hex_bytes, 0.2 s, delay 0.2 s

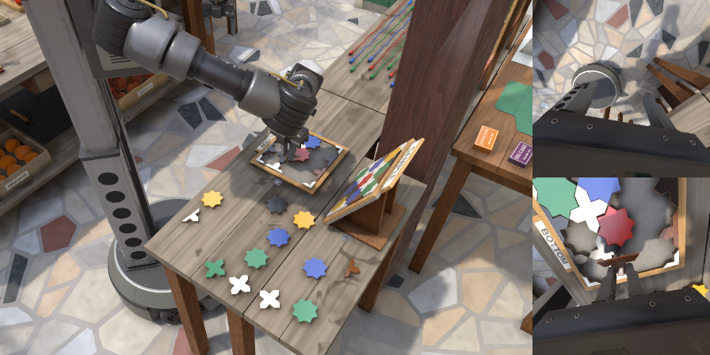R 67 1011 992, -1 100 0, 78 0 -63, 18. L -168 895 1511, 0 100 0, 99 0 -11, 80. Base. Camera 1879, 0 75 66, 100 0 0

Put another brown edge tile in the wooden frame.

A2D89583E80F7FF7DEEC0800800800800800800468800800800
